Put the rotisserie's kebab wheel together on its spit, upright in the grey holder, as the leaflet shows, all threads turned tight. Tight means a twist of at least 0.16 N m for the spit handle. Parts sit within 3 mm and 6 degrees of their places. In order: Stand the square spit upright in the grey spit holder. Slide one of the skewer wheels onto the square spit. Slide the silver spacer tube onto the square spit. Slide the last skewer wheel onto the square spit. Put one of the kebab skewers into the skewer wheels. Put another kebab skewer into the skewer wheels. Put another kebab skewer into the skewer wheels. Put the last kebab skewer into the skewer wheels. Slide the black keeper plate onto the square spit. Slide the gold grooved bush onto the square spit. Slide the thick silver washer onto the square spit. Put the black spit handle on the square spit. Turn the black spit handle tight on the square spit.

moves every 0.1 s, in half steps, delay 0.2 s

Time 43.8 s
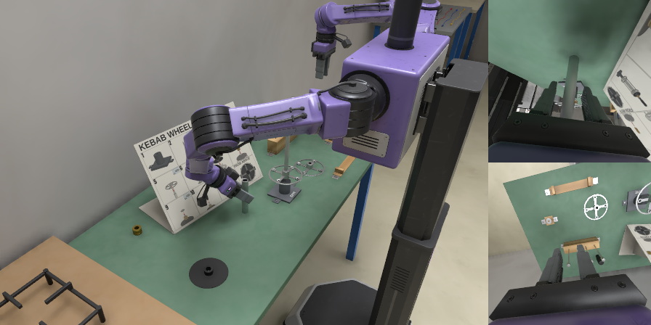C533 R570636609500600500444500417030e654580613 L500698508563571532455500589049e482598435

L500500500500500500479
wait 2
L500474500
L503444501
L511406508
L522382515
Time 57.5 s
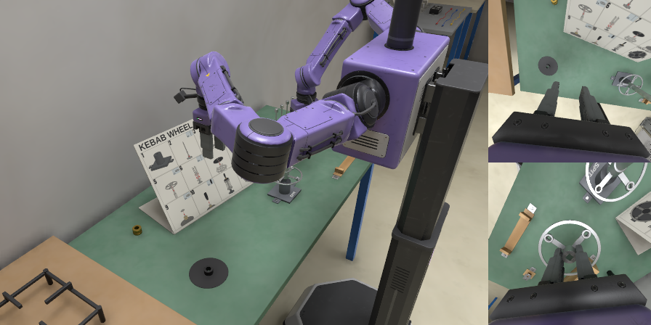C533 R550675572500600500404500471025e603572616 L478636473499600500556501583041e505585394

R421372488e480446467
R421372483e478450467
R426374472e472448461
R435380455e467448454
R455398424500502500500e463448447
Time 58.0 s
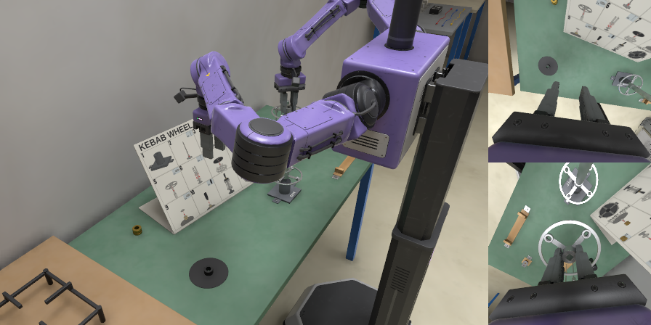C533 R535650570500600500404500472025e600561610 L478636473499600500556501583041e505585394

R477422397e460450442
R503450374e456456439
R519474363
R530488366
R531500377
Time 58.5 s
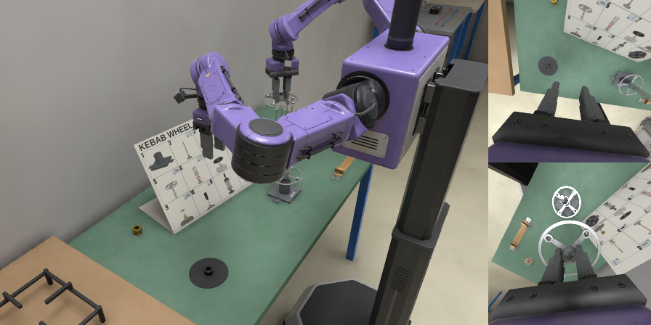C533 R528634553500600501404500473025e593551600 L478636473499600500556501583041e505585394

R526512409
R518524440e470500473
R509522470e481508490
R505516488e488508499
Re496504500
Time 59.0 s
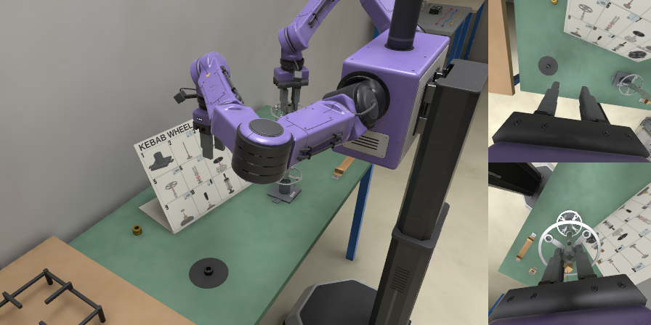C533 R533635534500600501404500473025e586545589 L478636473499600500556500583041e505585394

hold
hold
hold
hold
hold
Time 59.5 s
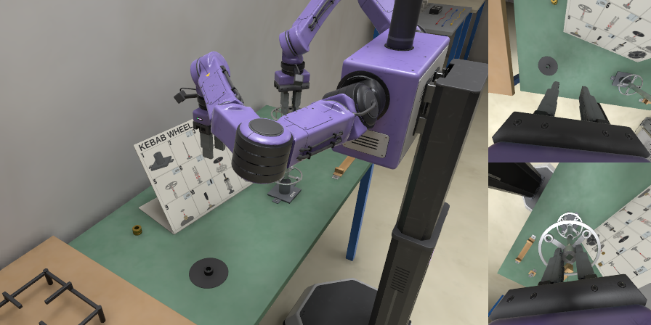C533 R533637533500600500404500473025e584546589 L478636473499600500556500583041e505585394

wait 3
R500504500
R500508500
R500512500
R500514500
R500514500
